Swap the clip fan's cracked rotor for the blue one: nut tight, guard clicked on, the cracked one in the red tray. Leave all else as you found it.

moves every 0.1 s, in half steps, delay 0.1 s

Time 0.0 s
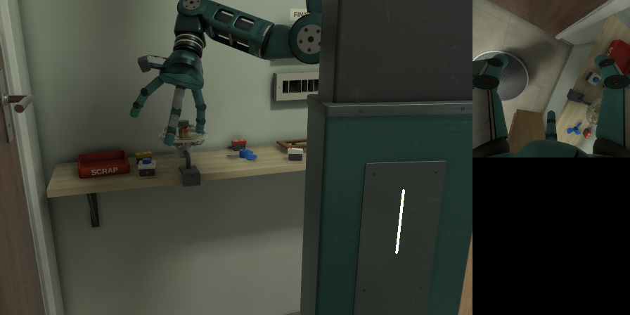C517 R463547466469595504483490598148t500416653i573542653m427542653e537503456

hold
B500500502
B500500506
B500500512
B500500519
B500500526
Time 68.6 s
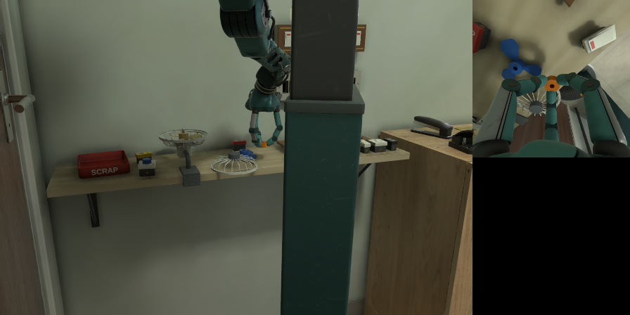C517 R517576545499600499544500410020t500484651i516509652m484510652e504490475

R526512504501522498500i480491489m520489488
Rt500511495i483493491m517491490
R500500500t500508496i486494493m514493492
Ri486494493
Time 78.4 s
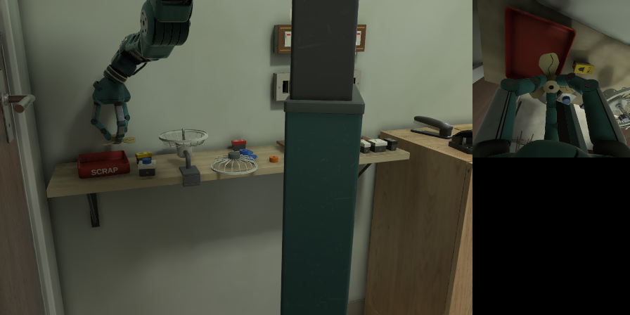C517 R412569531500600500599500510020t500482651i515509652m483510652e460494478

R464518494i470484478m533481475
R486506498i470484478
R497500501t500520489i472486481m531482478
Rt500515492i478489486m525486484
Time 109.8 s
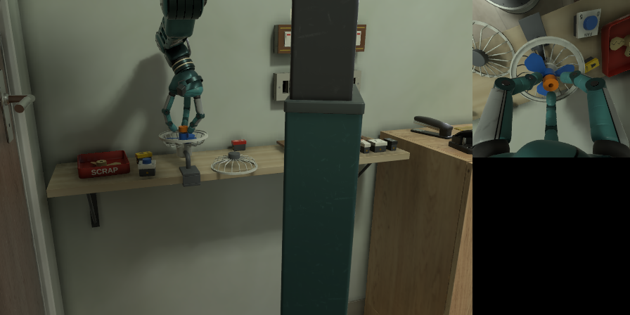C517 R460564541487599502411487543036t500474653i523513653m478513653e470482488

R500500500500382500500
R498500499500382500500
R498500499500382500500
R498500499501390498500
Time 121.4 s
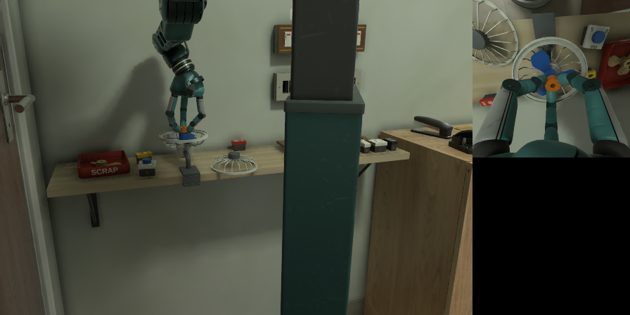C517 R461564541488599502409488540019t500484651i518510652m486508651e470483487

R494498500499620502500
R491498501499620502500
R493498501501620503500
R492498503501618503500
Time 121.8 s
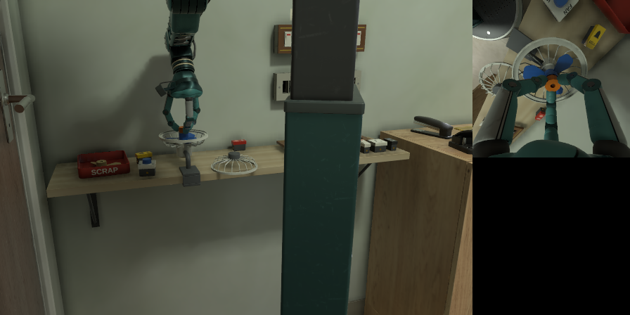C517 R461564540494599510471489595019t500484651i517510652m486508651e473478492

R491498505501618503500
R493498506502620501500
R493500506504620502500
R495500507504620502500
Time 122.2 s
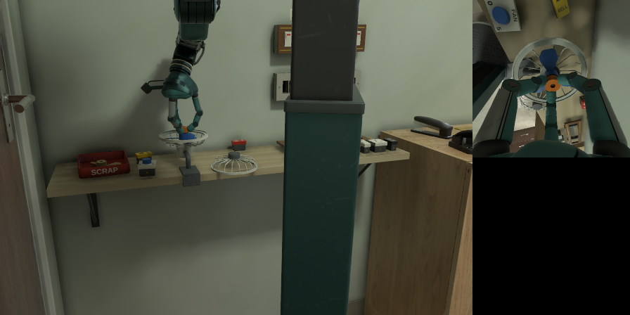C517 R461564540505599511553488584019t500484651i517510652m486508651e477485486

R496498509504620502500
R496498509504620502500
R499500508504620502500i466479474m532483476
R499500508502620501500i466479474m532483476
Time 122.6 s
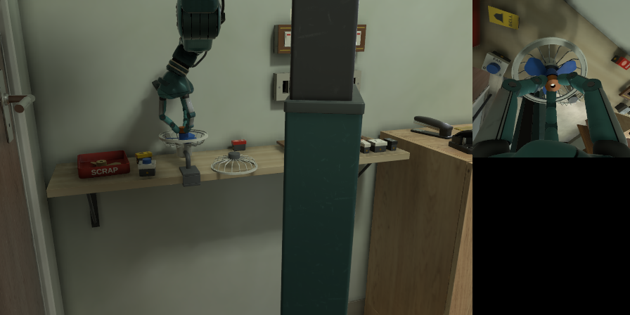C517 R460564540513599504598487515019t500484651i518510652m486508651e480492476

R501498507503620499500i466479474m532483476
R501500507503610499500i466479473m532483475
R502500505503592499500i466479473m532483475
R503498503503564499500t501526484i466479473m532483475
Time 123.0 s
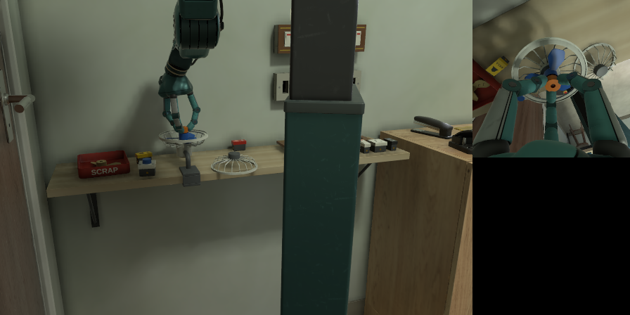C517 R460564540512599494576487437019t500484651i518510652m486508651e479497468

R503498503503532499500t501526484i466479473m532483475
Rt501526484i466479473m532483475
Rt501526484i466479473m532484475
Rt501526484i466479473m532484475
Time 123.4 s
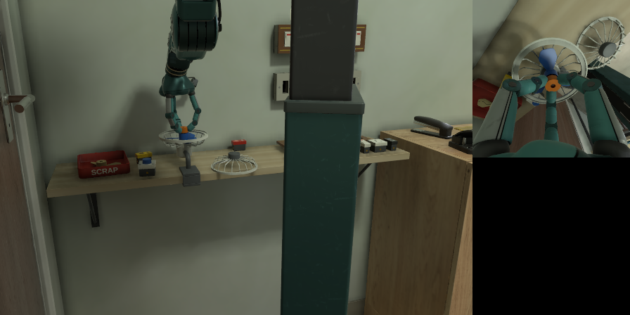C517 R460564540510599492554488417019t500484651i518510652m486508651e478497467

Rt501526484i466479473m532484475
Rt501526484i466479473m532484475
Rt501526484i466479473m532484475
Rt501526484i466479473m532484475
Rt500515493i479487488m520490489
Rt500501499i498499499m502499499
Rt500499500i501500500m499500500
Rt500499500i501501500m499500500
Rt500499499i501501499m499500499
Rt500498499i502501499m499500499
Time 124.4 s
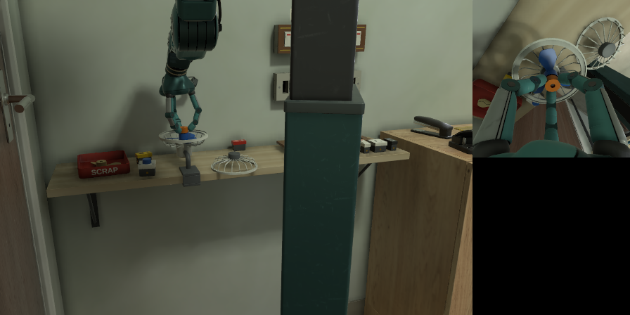C517 R460564541510599492554488417024t500482652i519511652m483510652e478497467

Rt500493500i504502500m496502499
Rt500493501m495503500
Ri502501501m495503500
Rm498501501
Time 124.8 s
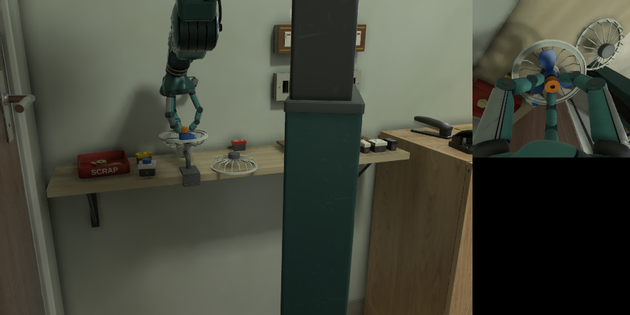C517 R460564541510599492554488417033t500476652i522513652m479512651e478497467

R499500497500486500500
R499500497500460500500
R501502498500430500500
R501500498497404501500
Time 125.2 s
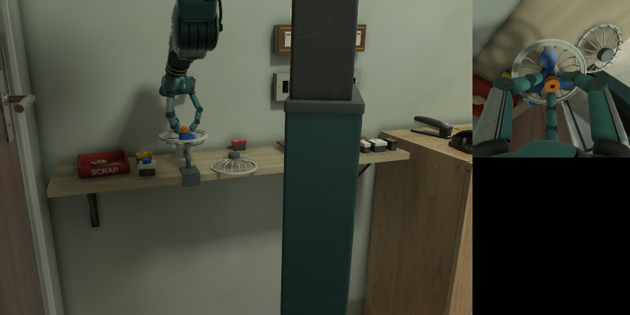C517 R460564540511599493564487425036t500474652i523513652m477513652e479497467

R501500498497388501500
R500498500500382500500
R502500501502382501500
R500500500499382502500
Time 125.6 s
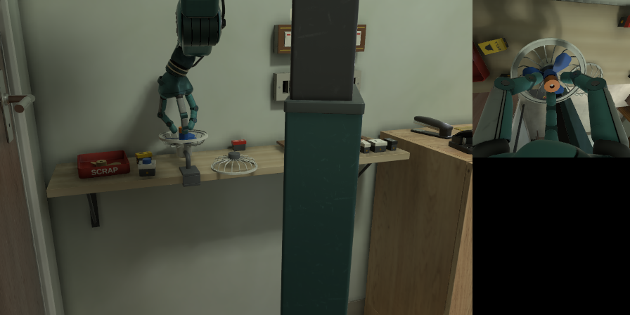C517 R460564540513599502599487490036t500474652i523513652m477513652e480494473

R500500500497382501500
R502498501500380500500
R502498501500380500500
R500500500500382500500
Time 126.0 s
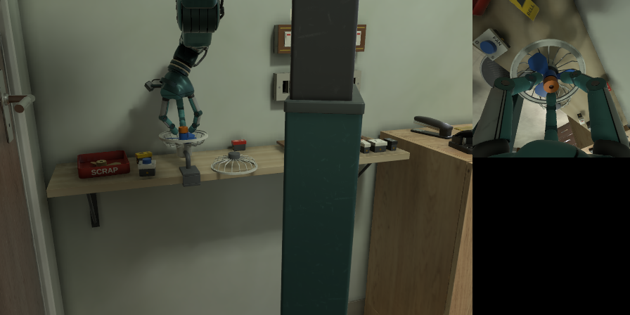C517 R460564540508599510579488560036t500474652i523513652m477513652e479487483

R500498500498382499500
R500498500498382499500
R500498500500382500500
R500500500500382500500
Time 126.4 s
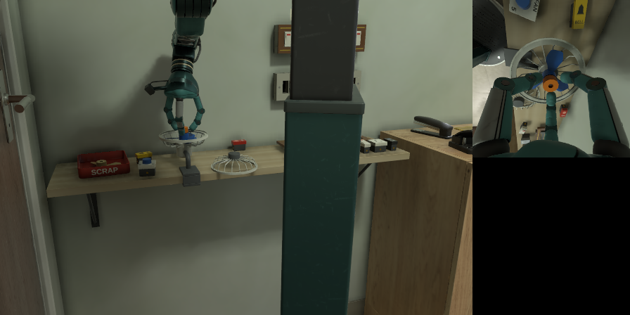C517 R461564541496599512495488599036t500474652i523513652m477513652e474479491

R500500500500382500500
R499500502500382500500
R500500500501382498500
R500500500501382498500
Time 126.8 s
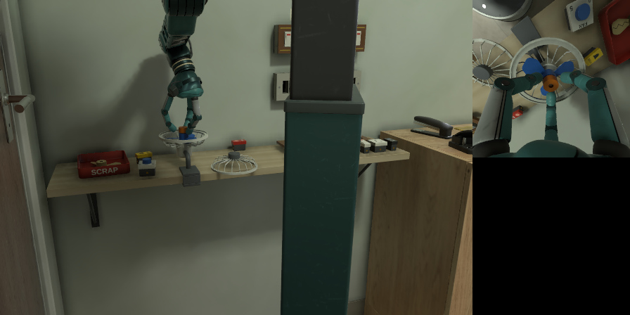C517 R460564541487599505422487561036t500474652i523513652m477513652e470480490

R500500500501382498500
R499500502500382500500
R498500499500382500500
R498500499500382500500
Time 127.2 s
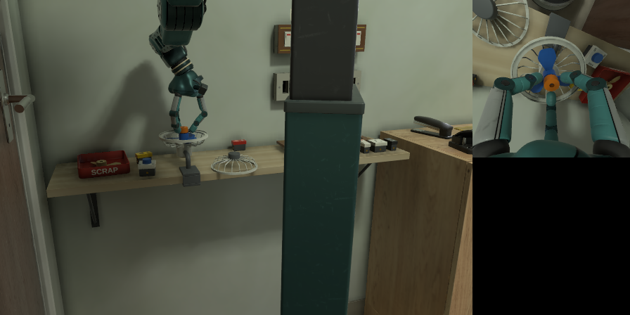C517 R460564541488599494403487480036t500474652i523513652m477513652e470488480

R500500500501390498500
R500500500501408498500
R500500500500436500500
R500500500500470500500
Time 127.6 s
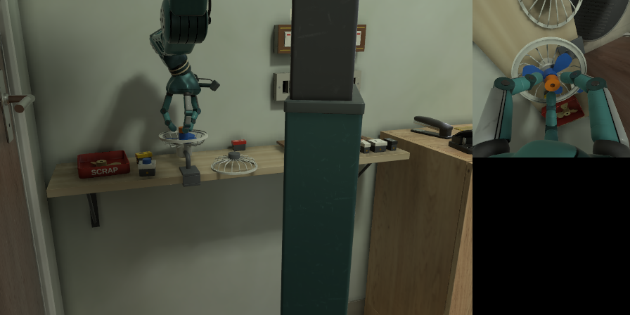C517 R460564541497599488445488418036t500474652i523513652m477513652e473494472

hold
hold
hold
hold
R501500498
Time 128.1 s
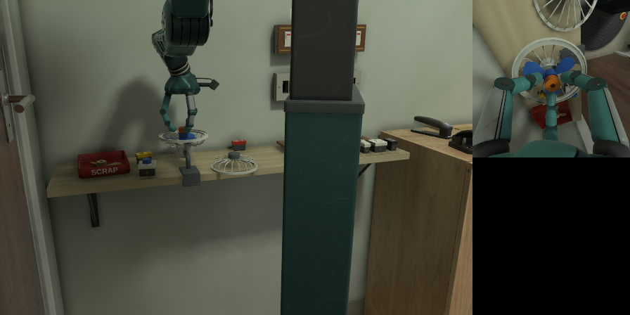C517 R460564541498599487456488411036t500474652i523513652m477513652e474495470

Rt500502500i498499500m502499500
Rt500504500i496498500m504498500
Rt500504500i496498500m504498500
Rt500504500i496498500m504498500
Rt500504500i496498500m504498500
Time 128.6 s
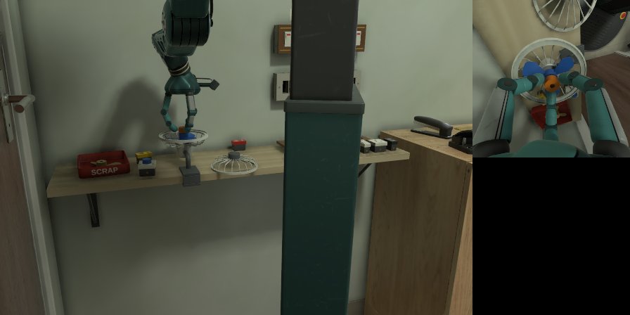C517 R460564541498599487456488411029t500478652i520511652m481511652e474495470

Rt500504500i496498500m504498500
Rt500499500i499500500m504497500
Rt500501500i499499500m501500500
Rt500511495i486492493m513493493
Rt500520490i475486484m523486484
R500500500500502500500t500518491i476486485m522487485
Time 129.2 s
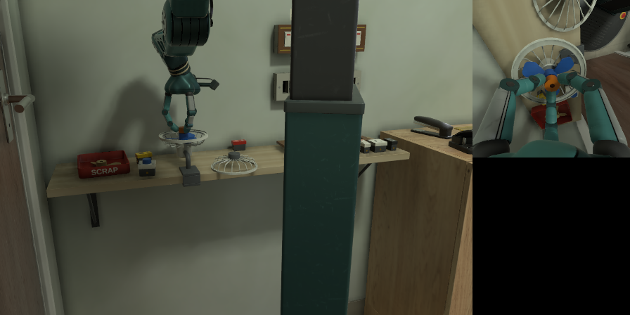C517 R460564541498599487456488411024t500480653i518511653m484509653e474495470

R500500500500526500500t500519490i474485483m524486484
R501500498500554500500
R501500498499584502500
R502500496499606502500t500520489i472484481m525486483
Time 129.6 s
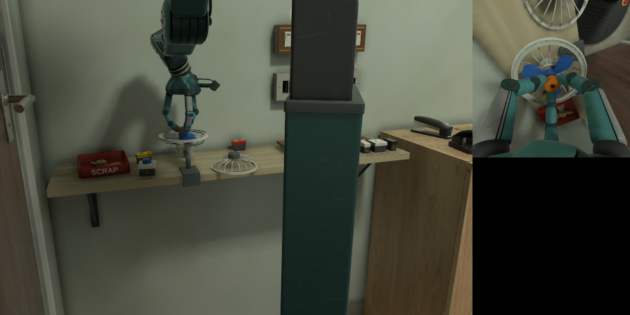C517 R460564541496599488440488421020t500482651i517510652m485508651e473494472

R502500496500618500500t500523487i469482478m528484480
R500500496501620498500t500525485i466481474m531482476
R500498496500618500500t500526484i465480472m532482474
R498498495499618502500
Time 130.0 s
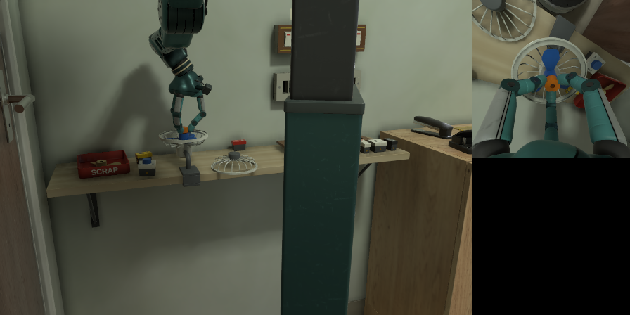C517 R461564541488599496401488488019t500483651i517510652m486508651e470488481

R497498497497618501500m532482475
R495498496497618501500
R494498498500618500500
R494498498500618500500
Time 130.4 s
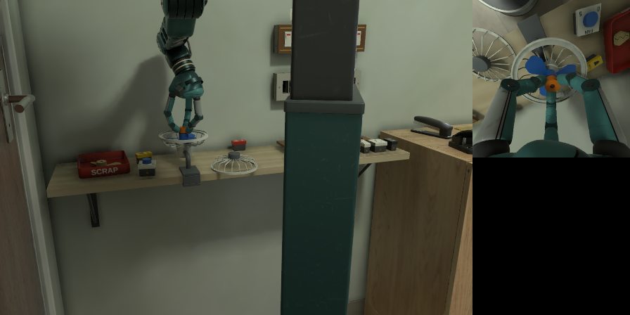C517 R461564540489599506427488567019t500483651i517510652m486508651e470480490

R494498500499620502500
R494498500501620503500
R493498501501618503500
R493498501501618503500
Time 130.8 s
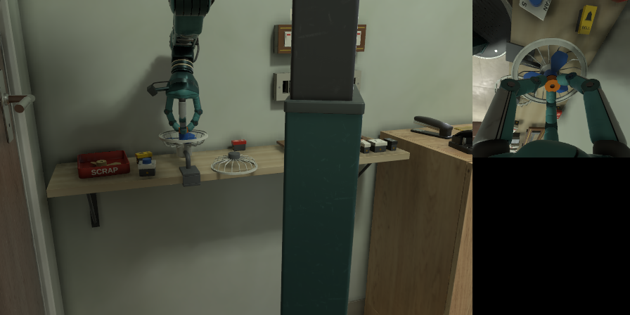C517 R461564540498599512503488599019t500483651i517510652m486508651e474480491

R494498504502618501500
R494498504502618501500
R496498505502618501500
R496498505504620502500
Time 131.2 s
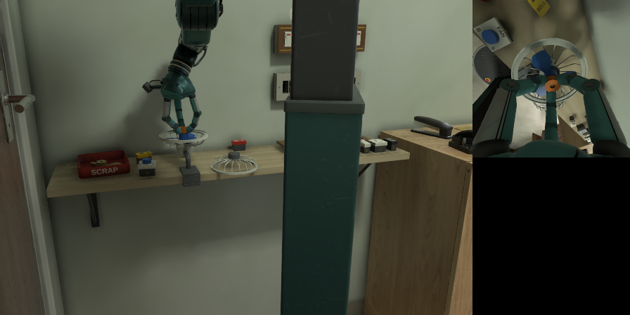C517 R460564540508599509577488563019t500483651i517510652m486508651e479488482

R498498506503620499500
R498498506503618499500m533483475
R500498506502618501500i465481472m533483475
R500498504502616501500i465481472m533483475
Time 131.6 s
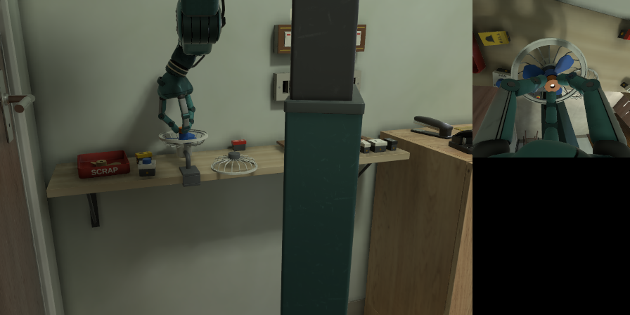C517 R460564540514599500598487482019t500483651i517510652m486508651e480494473

R500498504502602501500i464481472m533483475
R500498504503580499500i464481472m533483475
R501498503503548499500i464481472m533483475
Ri464481472m533483475
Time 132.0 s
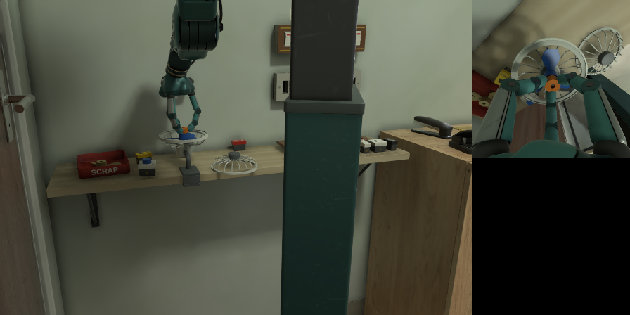C517 R460565540511599493566487425019t500483651i517510652m486508651e479497467

R499498502500502500500i464481472m533483475
Ri464481472m533483475
Ri464481472m533483475
Ri464481472m533483475
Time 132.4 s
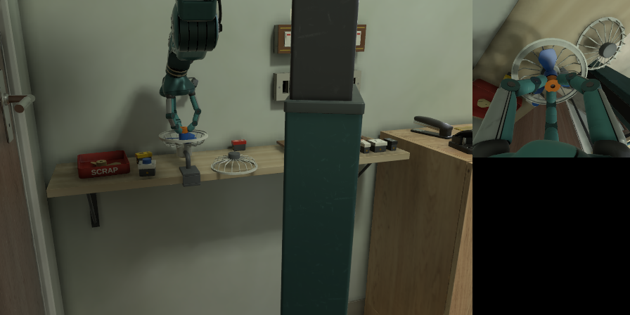C517 R460565540510599492554488417019t500483651i517510652m486508651e478497467

Ri464481472m533484475
Rt500525485i464481472m533484475
Rt500521489i470484479m528486481
Rt500508496i487493494m511494494
Rt500499500i500500501m500500501
Rt500499500i501500500m499500500
Rt500499499i501501499m499500499
Rt500498500i501501499m499500499
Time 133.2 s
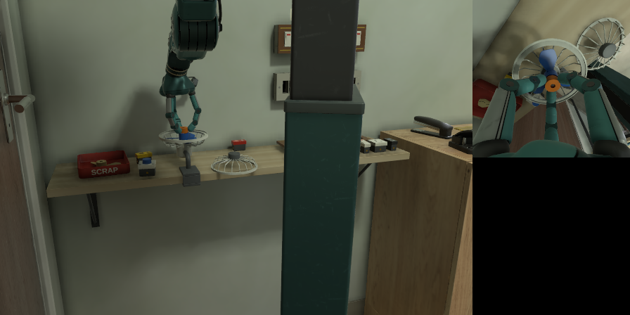C517 R460564541510599492554488417024t500481651i519511653m483510653e478497467

R501502498t500495500i504502499m496502499
Rt500495501i504502500m495503500
Rt500495501m495503500
Rm497502500
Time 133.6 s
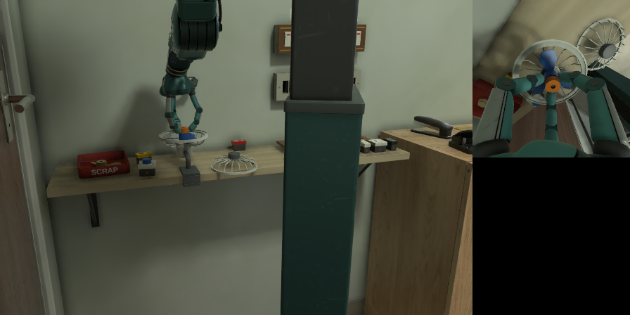C517 R460564541510599492555488417033t500477651i522513652m479512652e478497467

R501502498500496500500t500498501
R501502498498474499500
R501500498498446499500
R501498498500416500500m500500501
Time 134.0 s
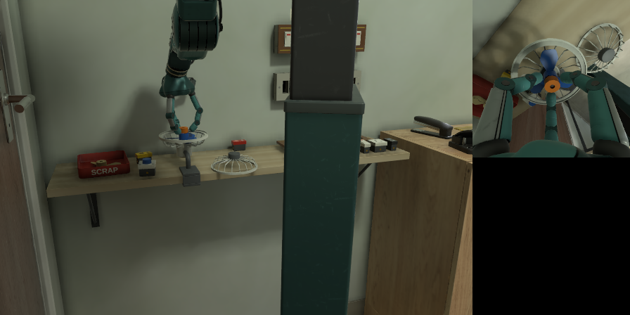C517 R460565541510599492560488421036t500474652i523513652m477513652e479497467

R501500498500394500500
R501500498500384500500
R500500500499382502500
R500498500499382502500
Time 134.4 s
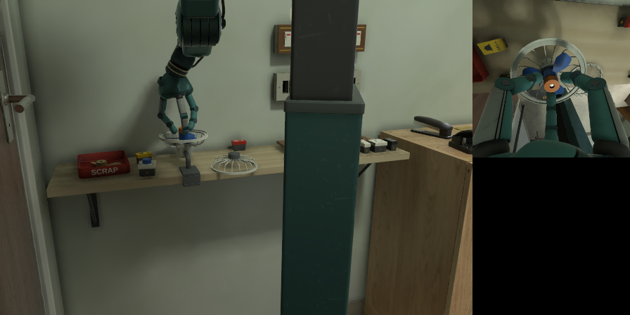C517 R460565540513599502599487490037t500474653i523513652m477513653e480495472

R500498500500382500500
R502500501500382500500
R502500501498382499500
R502498501498382499500
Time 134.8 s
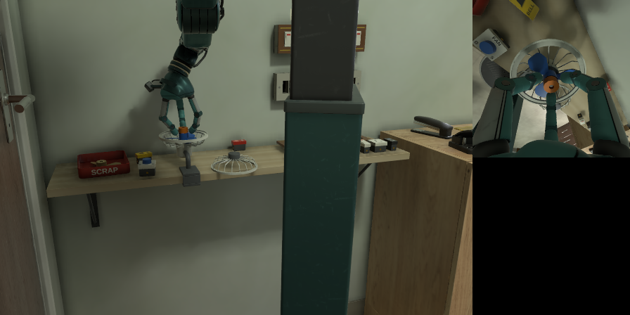C517 R460565540507599511572487568037t500474653i523513652m477513653e479489481

R500498500500382500500
R500500500500380500500
R500500500498382499500
R500498500498382499500
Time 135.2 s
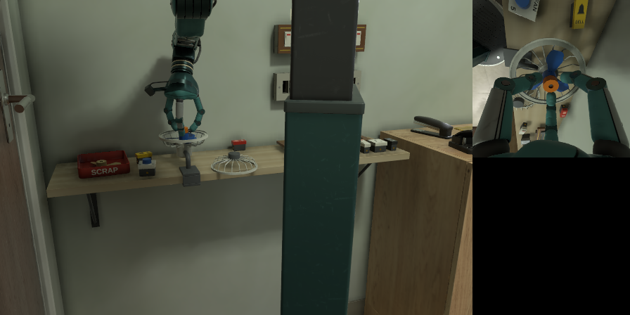C517 R461565540496599513495487599037t500474653i523513652m477513653e475481490

R500498500500382500500
R500500500500382500500
R500500500500382500500
R499500502500382500500
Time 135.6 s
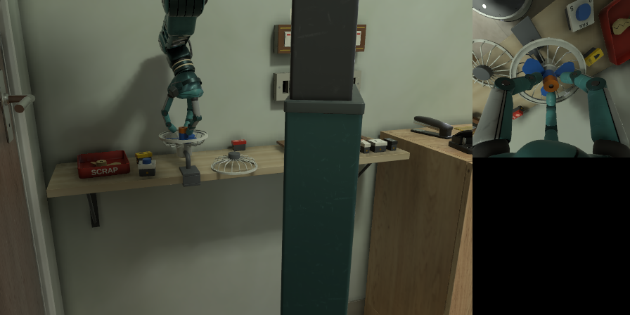C517 R460564541488599505422487561037t500474653i523513652m477513653e470479490

R500500500501382498500
R497500501501382498500
R498500499500382500500
R498500499500382500500
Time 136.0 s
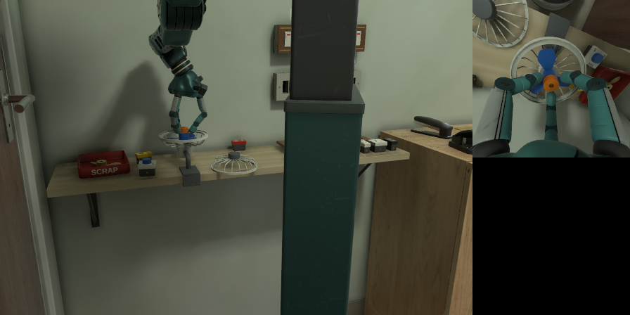C517 R460564541488599495401488491037t500474653i523513652m477513653e470487482

R500500500500384500500
R500500500501398498500
R500500500503420499500
R500500500502454501500
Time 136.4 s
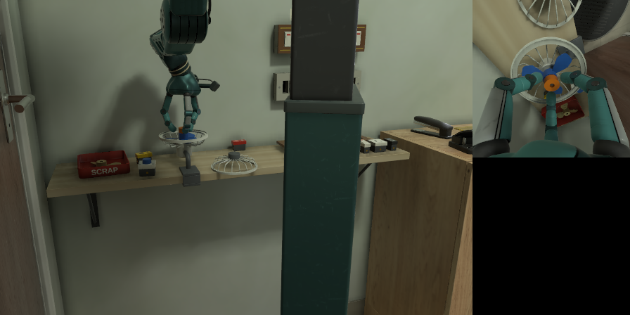C517 R460564541496599488439488422037t500474653i523513652m477513653e473493472

R500500500500482500500
hold
hold
hold
Rt500505500i496498500m505497500
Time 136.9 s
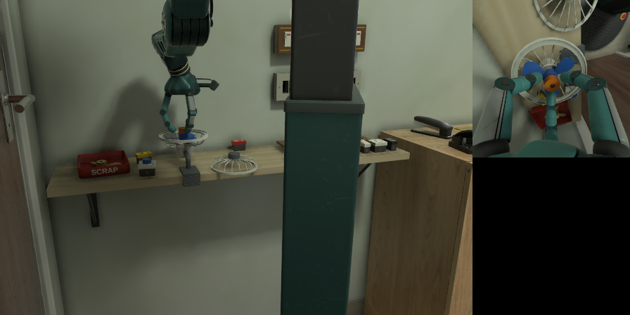C517 R460564541498599488457488411037t500474653i523513652m477513653e474495470

hold
Rt500505500i496498500m505497500
Rt500505500i496498500m505497500
Rt500505500i496498500m505497500
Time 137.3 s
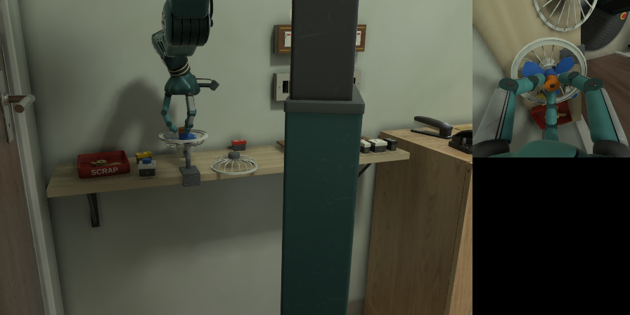C517 R460564541498599488456488411027t500479653i520511653m482511653e474495470

Rt500501500i500500499m505497500
Rt500505498i494497497m506497497
Rt500516492i481489489m519489488
Rt500523488i472484483m526485481
hold
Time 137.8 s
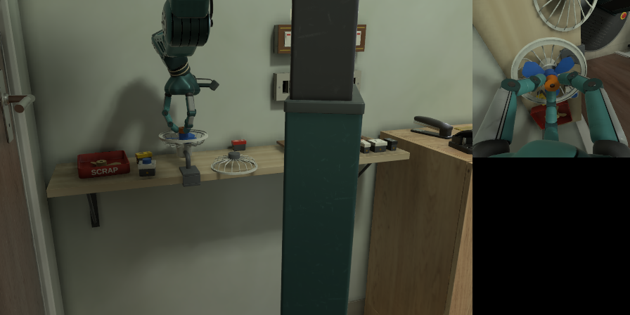C517 R460564541498599488456488411023t500481653i519511652m485509653e474495470

R500500500500514500500i474485484
R501500498499540502500
R501500498499570502500
R501500498500596500500t500522488i474484483m527485481
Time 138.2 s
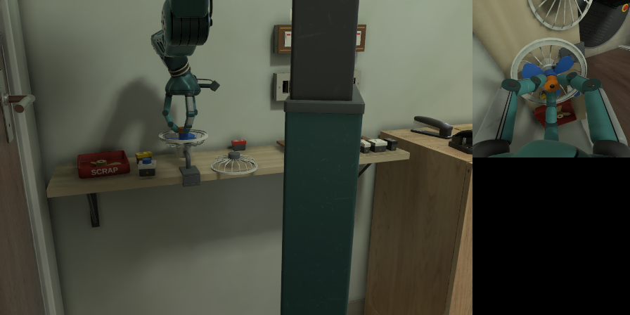C517 R460564541496599488445488417020t500482652i517510652m485508652e473494471

R501500498498612499500t500525486i471483480m530483478
R499500497498618499500t500528483i468481476m533481474
R499500497500620500500t500529482i466480474m534480472
R499500497500620500500i467480475
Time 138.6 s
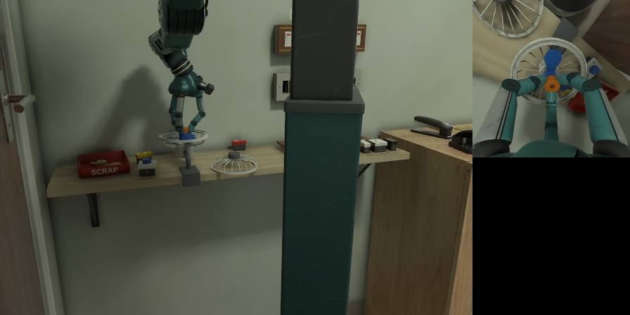C517 R461565541489599493406488467020t500482652i517510652m485508652e470488480

R497498497499620502500
R496498498497618501500
R496498498497618501500
R496498500499618502500
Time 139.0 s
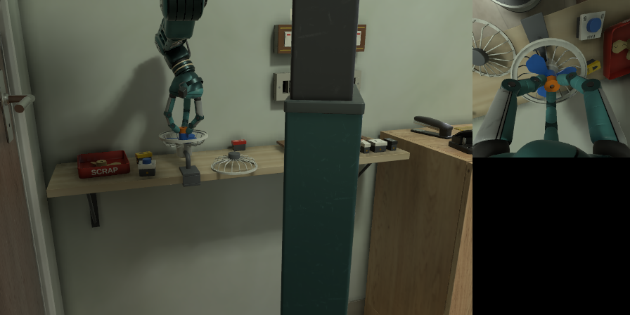C517 R461565540488599505420488559020t500483652i517510652m485508652e470480489

R496498500501620503500
R496498500501620503500
R495498502499618502500
R495498502499618502500
